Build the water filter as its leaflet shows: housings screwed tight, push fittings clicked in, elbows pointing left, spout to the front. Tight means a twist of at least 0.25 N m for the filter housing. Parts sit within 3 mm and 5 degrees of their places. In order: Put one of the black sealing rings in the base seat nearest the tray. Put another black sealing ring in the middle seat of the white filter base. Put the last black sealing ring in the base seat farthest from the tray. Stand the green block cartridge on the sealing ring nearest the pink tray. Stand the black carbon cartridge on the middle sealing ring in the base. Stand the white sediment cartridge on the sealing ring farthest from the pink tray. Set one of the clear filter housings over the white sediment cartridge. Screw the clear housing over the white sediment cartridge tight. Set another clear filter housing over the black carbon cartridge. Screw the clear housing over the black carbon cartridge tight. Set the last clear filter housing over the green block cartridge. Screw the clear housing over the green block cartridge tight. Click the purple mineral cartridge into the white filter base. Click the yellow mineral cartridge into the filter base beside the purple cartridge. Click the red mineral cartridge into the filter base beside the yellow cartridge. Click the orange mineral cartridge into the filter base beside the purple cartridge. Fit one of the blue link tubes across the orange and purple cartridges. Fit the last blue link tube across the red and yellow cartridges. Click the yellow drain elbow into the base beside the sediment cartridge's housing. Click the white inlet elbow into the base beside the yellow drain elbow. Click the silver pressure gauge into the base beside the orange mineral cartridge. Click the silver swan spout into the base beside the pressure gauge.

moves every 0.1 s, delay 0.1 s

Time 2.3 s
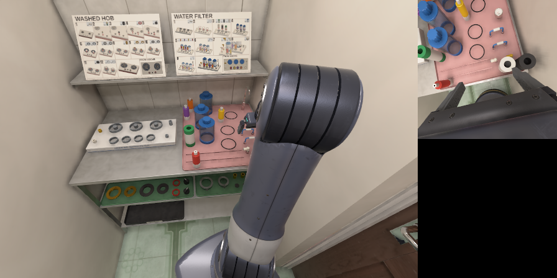C544 R549623385495590543599500513110e529530291

B555504500
B557504500
B555504500
B548504500
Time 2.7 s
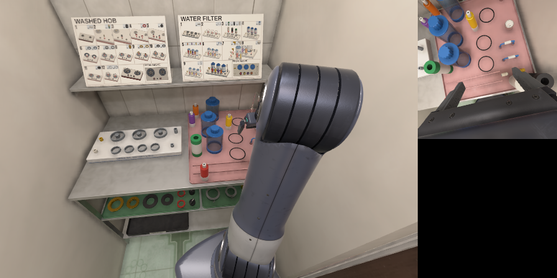C545 R550623385495590543599500513110e530530290

B537503499
B523502499
B509500500
hold
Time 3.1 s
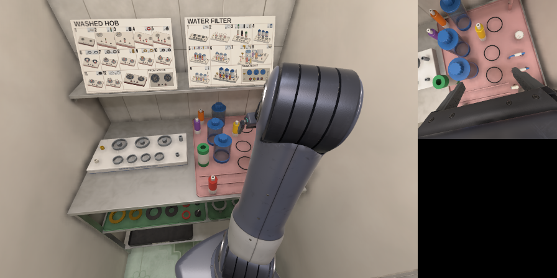C545 R550624384495590542599500513110e530530289

hold
hold
hold
hold
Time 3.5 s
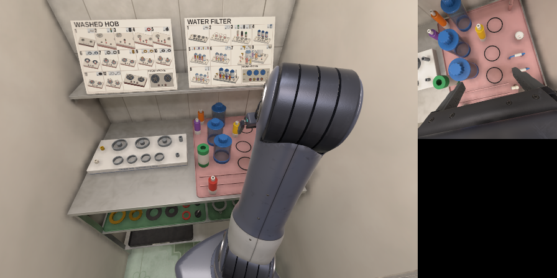C545 R550623385495590543599500513110e530530290

R498500500500500500460
R489502500499500500460
R478505499498500500460
R464508500497500499464
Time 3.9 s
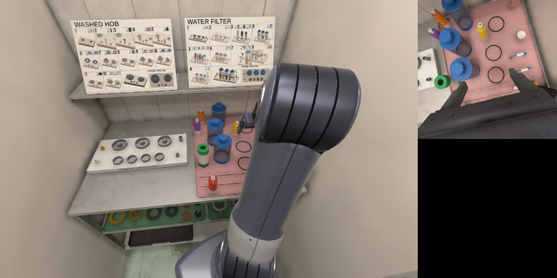C545 R545625385495591541599500513088e529530290

R454510500496500499500
R448512500496500500500
R448512500496500500500
R447511499495500500500
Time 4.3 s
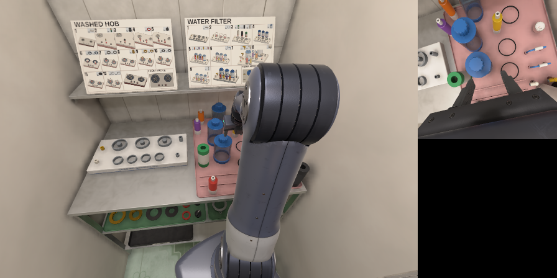C545 R526629385496593536599500513061e525530292

R446511499495500500500
R447512500495500500500
R448512500495500500500
R448512500496500500500
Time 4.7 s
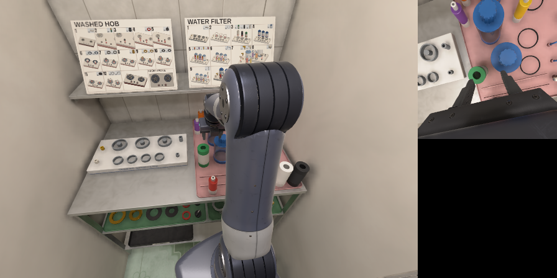C545 R502634385496596529599500512061e518532298

R447512500496500500500
R447512500495500500500
R448511500495500500500
R448511500495500500500
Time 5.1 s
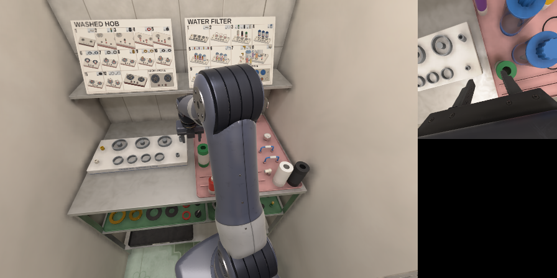C545 R476640386498598521599500512061e506538308

R447512500496500500500
R448512500496500500500
R448513499495500500500
R448513499495500500500
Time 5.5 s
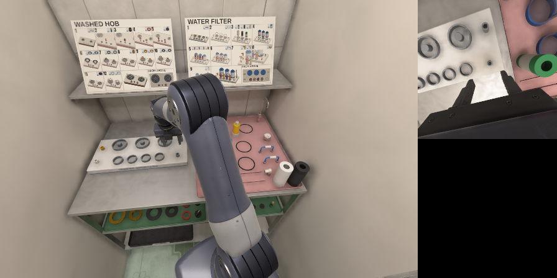C545 R455645386498599515599500512061e496544314

R448513500496500500500
R448513500496500500500
R449513499495500500500
R450515499495500501500
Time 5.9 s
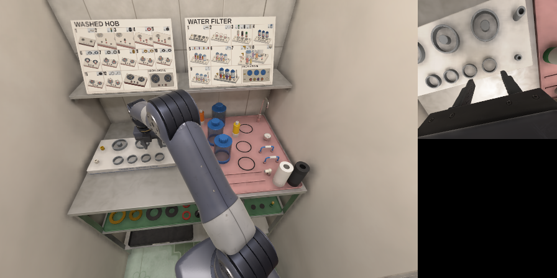C545 R432651386499600508599500511061e482556321

R452517500496500501500
R462519500497500500500
R473520499498500500500
R485518499
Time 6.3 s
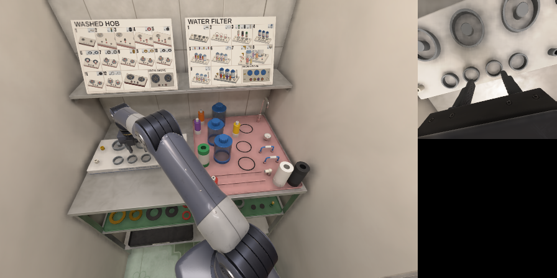C545 R413660386500600501599500511061e469573326

R495514500
R500507500
hold
R501499500
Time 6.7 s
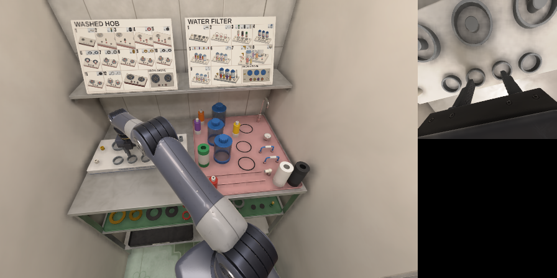C545 R410665386499600501599500511061e466579328

hold
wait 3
R502498499
hold
hold
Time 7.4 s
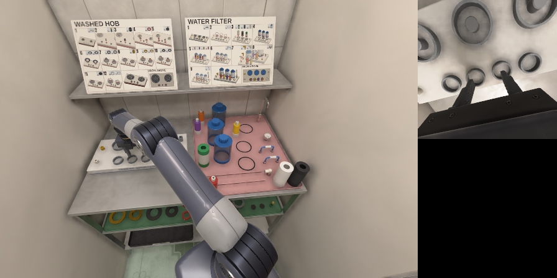C545 R410665386499600501599501511061e466579328

R502499500
hold
hold
R502507498
R502516497499501500500
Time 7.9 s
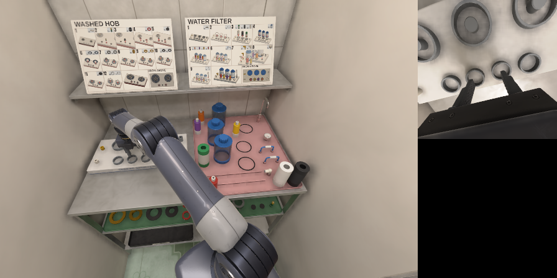C545 R411665386499600501599500511061e466579328

R502518498
R502515498500500500500
R502509494
R502504490
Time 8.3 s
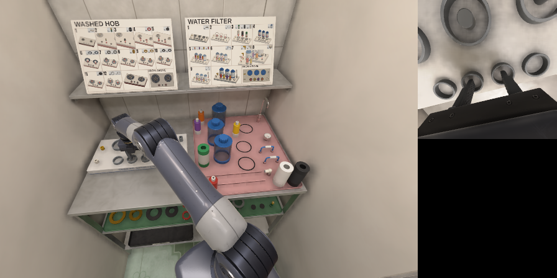C545 R411672385500600500599500511061e465581328

R502500488
R503499488
R503499484
R503499481
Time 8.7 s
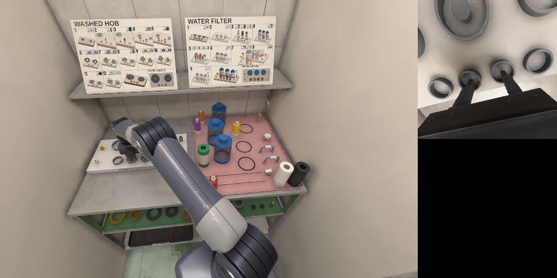C545 R411673382499600502599501510061e466577325

R503499482
R503500487
R501500494
R501500500
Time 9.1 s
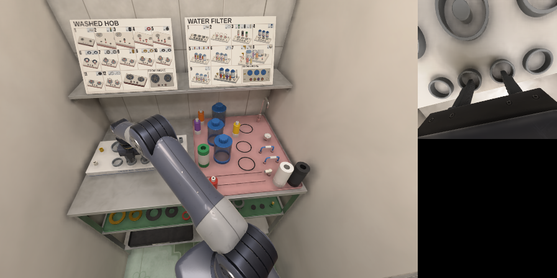C545 R412673380499600503599501510061e466576324

R500500501
hold
hold
hold
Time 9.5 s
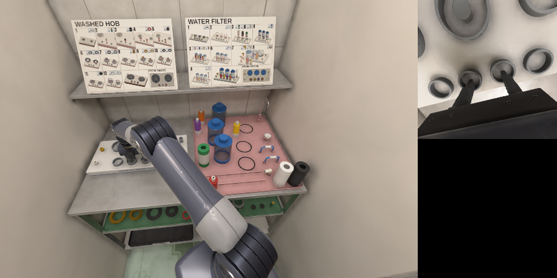C545 R411673381500600501599500511061e465578326

hold
hold
hold
R501491500
R502482500
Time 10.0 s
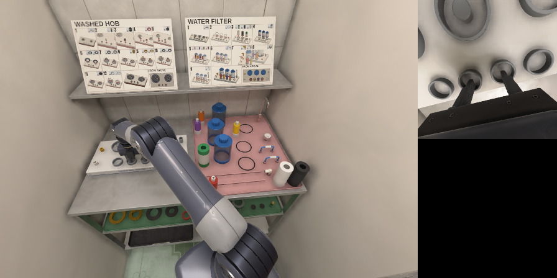C545 R411673381500600500599500511061e465578326

R505474499
R510472497
R523475493501499500500
R538482489
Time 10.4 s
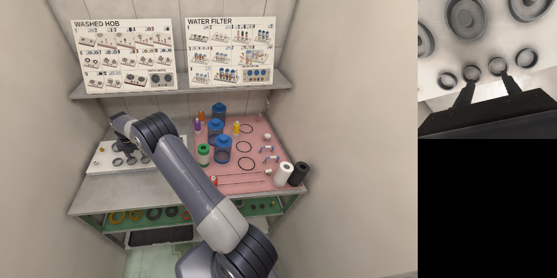C545 R413664380499600501599500511061e468572324

R547489487501499500500
R551494487502499500500
R552497486502498500500
R552498486
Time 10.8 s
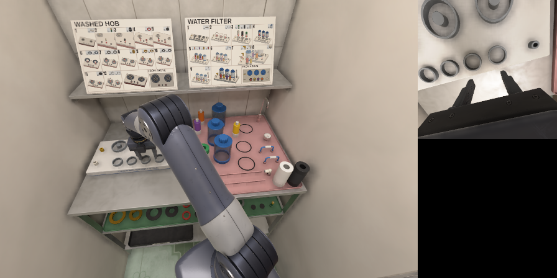C545 R432659375499600503599500512061e479556319

R552500487501499500500
R553500487502499500500
R553500488502498500500
R553501489501498500500
